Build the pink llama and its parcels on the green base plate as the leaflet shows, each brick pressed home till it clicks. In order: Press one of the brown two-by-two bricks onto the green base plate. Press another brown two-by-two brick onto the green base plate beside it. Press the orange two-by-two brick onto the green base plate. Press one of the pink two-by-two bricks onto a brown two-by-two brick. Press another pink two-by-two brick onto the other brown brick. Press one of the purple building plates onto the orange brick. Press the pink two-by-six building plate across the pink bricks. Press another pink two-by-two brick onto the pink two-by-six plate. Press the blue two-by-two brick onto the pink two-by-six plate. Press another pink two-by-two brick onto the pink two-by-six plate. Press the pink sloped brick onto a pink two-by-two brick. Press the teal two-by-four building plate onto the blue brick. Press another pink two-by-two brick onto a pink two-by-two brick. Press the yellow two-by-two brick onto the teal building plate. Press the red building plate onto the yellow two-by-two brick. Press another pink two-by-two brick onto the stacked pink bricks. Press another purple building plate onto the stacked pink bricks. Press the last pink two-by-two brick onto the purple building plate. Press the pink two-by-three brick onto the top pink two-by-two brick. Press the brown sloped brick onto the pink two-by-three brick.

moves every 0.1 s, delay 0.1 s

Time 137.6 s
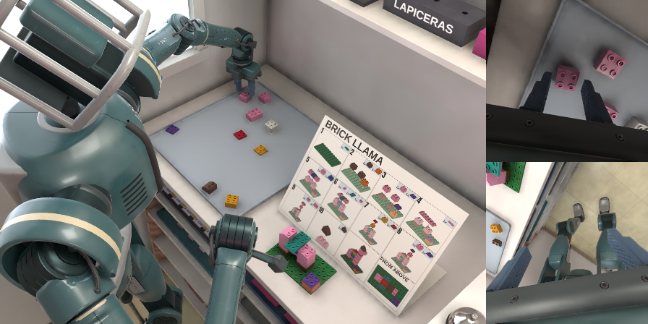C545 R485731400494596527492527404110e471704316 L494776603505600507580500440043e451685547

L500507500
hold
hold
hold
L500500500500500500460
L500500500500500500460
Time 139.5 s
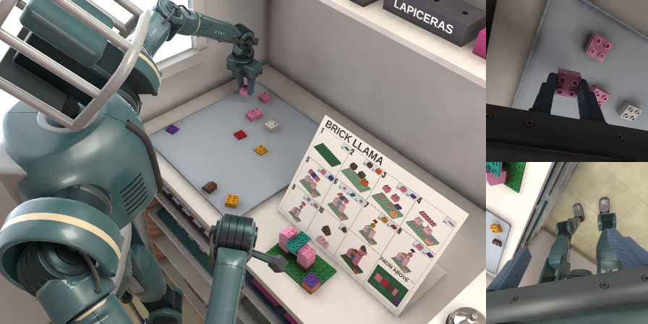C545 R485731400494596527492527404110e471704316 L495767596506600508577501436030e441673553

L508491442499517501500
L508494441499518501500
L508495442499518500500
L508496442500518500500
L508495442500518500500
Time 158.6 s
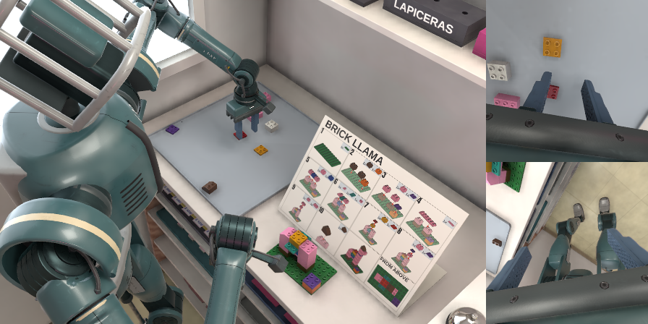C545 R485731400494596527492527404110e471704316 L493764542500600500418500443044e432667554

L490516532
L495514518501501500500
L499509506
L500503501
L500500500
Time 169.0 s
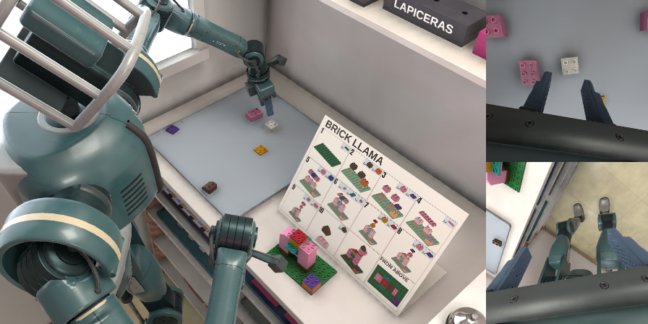C545 R485731400494596527492527404110e471704316 L511761568520598508538500408043e436669553

L500508557502484498500
L500511555501486498500e523515494
L500514549501490498500
L501514536502494499500
L499515520
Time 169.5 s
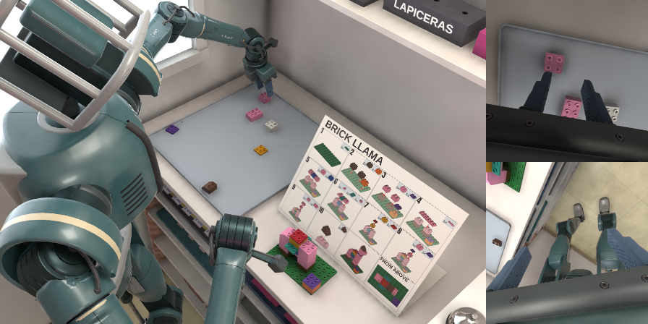C545 R485731400494596527492527404110e471704316 L511766597521597515560499420043e446677551

L500509508
hold
hold
hold
L501507500
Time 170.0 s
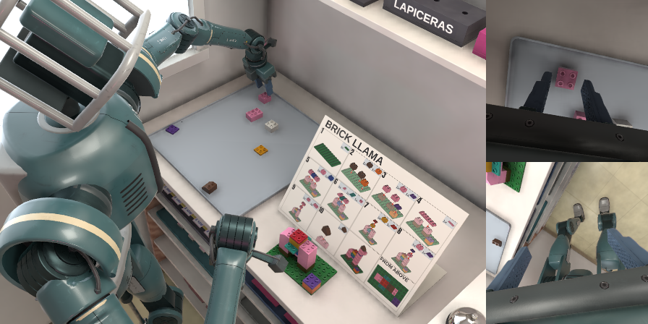C545 R485731400494596527492527404110e471704316 L511770602520597516562500421043e451682549

L501514500
L501519499
L500518499
L500513500
L500507500
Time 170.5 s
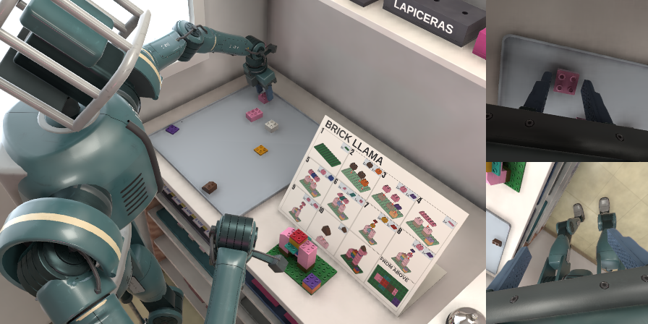C545 R485731400494596527492527404110e471704316 L511777602520597516562500421043e454687546

hold
L500501500
hold
L500500500500500500460
L500500500500500500460
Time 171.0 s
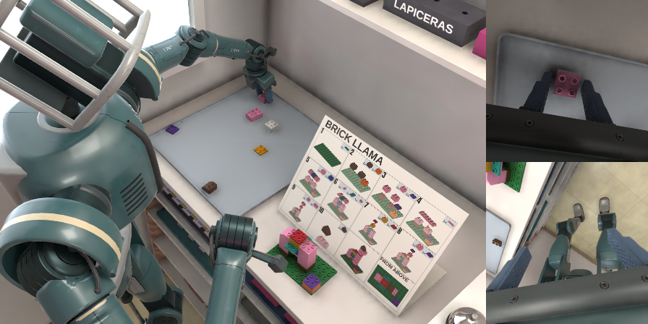C545 R485731400494596527492527404110e471704316 L511779602520597516562500421043e455689545

L500500500500500500460
L500500500500500500466
hold
hold
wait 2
L500491500
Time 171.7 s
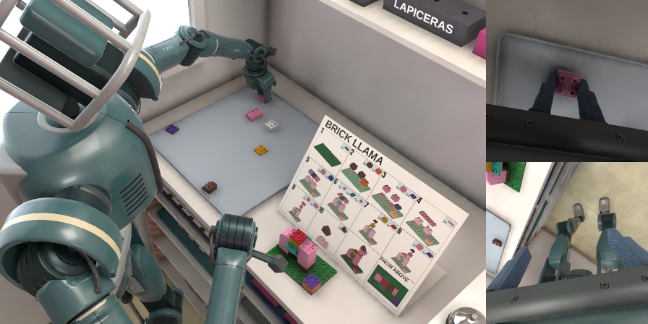C545 R485731400494596527492527404110e471704316 L511779602520597516562500421030e455689545

L500482498
L499473489500501500500
L498469476499503500500
L498471463499506500500
L497478451499511500500
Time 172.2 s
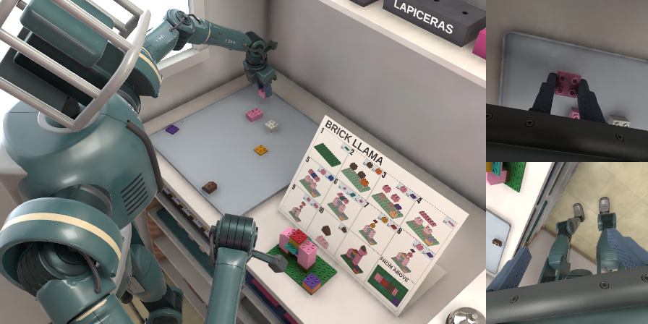C545 R485731400494596527492527404110e471704316 L511769597520597516560501420030e447678550

L497487443500514500500
L498491440500516500500
L498493438499517500500
L497494439499517501500
L497495439499517501500
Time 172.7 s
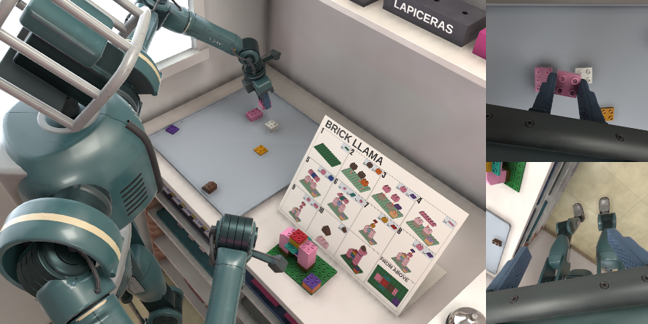C545 R485731400494596527492527404110e471704316 L509761569524596511540500408030e433667554

L497495440500517500500
L498494440500516500500
L498493439499516500500
L499494439499517501500
L500494440500517501500
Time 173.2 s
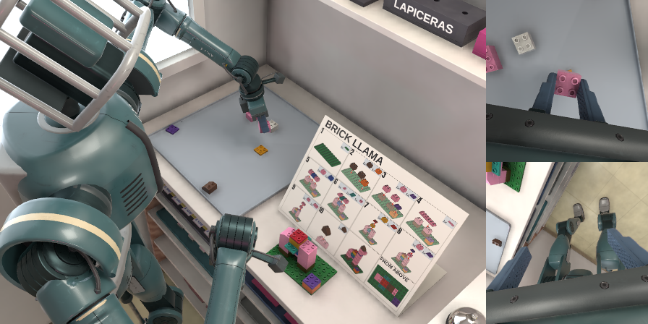C545 R485731400494596527492527404110e471704316 L508758538526596503511500401030e431666554

L504494439500516500500
L506494440500516500500
L510493440499516500500e530513495
L512493441499516500500e536516490
L515493441500517500500e540515488
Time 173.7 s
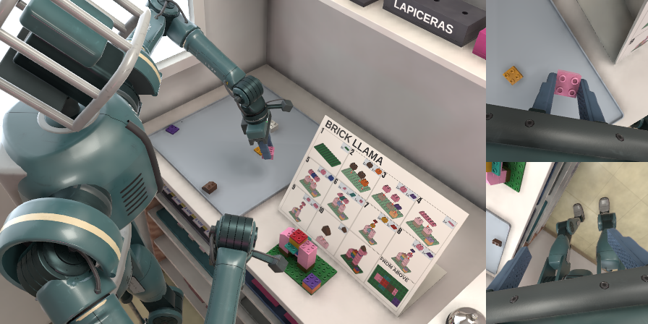C545 R485731400494596527492527404110e471704316 L509754507525597495482500402030e441672552

L515495441500517501500e542518484
L517493442500517500500e544518479
L517493442500516500500e544516476
L518492442500516500500e545512472
L517493442499516500500
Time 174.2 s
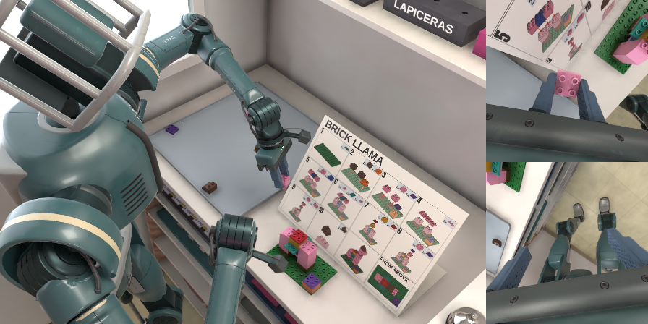C545 R485731400494596527492527404110e471705316 L518751477523597488454500411030e463680543

L517494442499516500500
L517494442500516499500
L516496444500514499500
L516501445500512500500
L513507457500508500500
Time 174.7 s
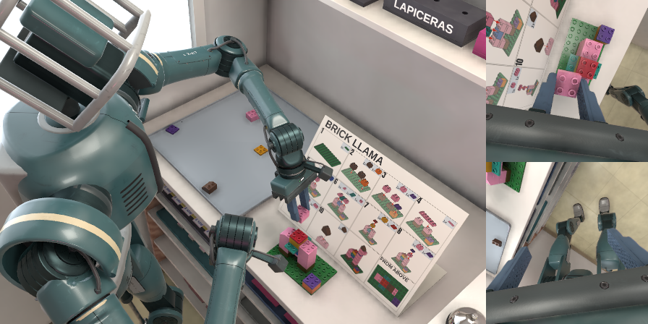C545 R485731400494596527492527404110e471704316 L526748447519597482431500428030e484686524

L508512472
L503511488
hold
L500501500
hold
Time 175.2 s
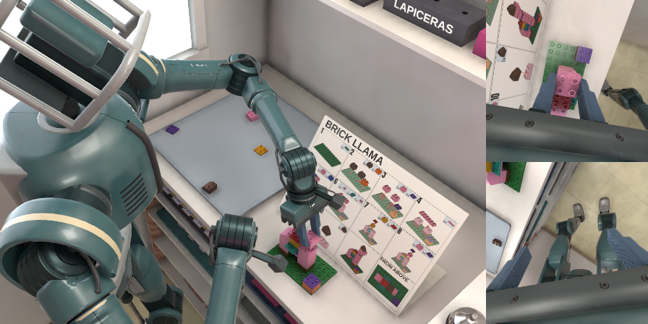C545 R485731400494596527492527404110e471704316 L530752434518597481426500433030e491689513

hold
L500501501
L500504500499500500500
L500507500
L500508500
L500508500
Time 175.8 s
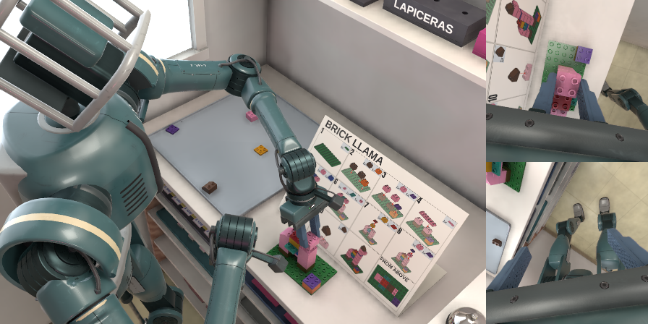C545 R485731400494596527492527404110e471704316 L530753434518596480426500433030e491690513

L500506501
hold
L499501501
hold
hold
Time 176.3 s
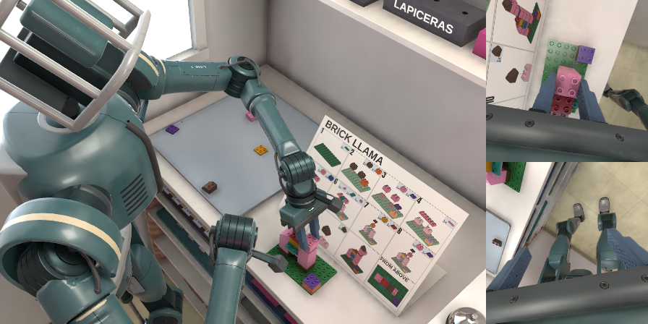C545 R485731400494596527492527404110e471704316 L530756434518596480426500433030e490691513

hold
hold
L500502500
L500504500
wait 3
L500505501
L499508501
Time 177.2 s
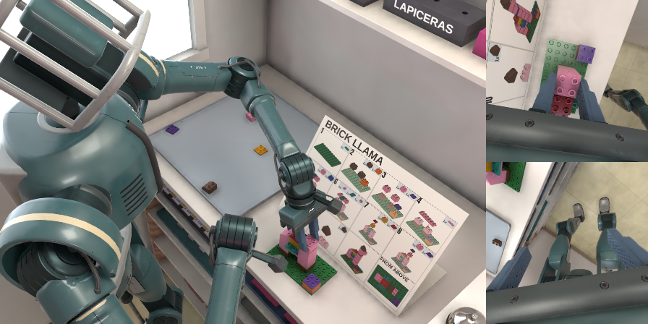C545 R485731400494596527492527404110e471704316 L530757434518596480426500433030e490691513

L499510501
L499511502e500501499
hold
hold
hold
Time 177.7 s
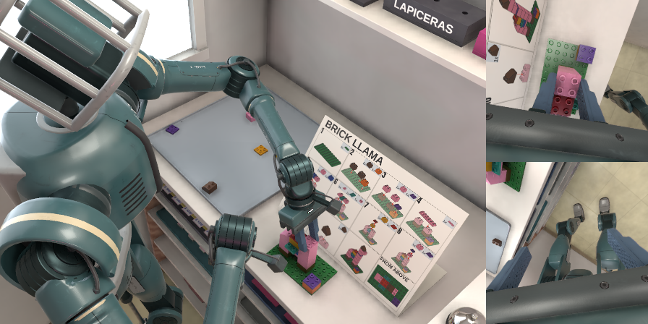C545 R485731400494596527492527404110e471704316 L530757434518596480426500433030e490691513

L499506501
L499502501501500501512
L499501501
hold
L500499500
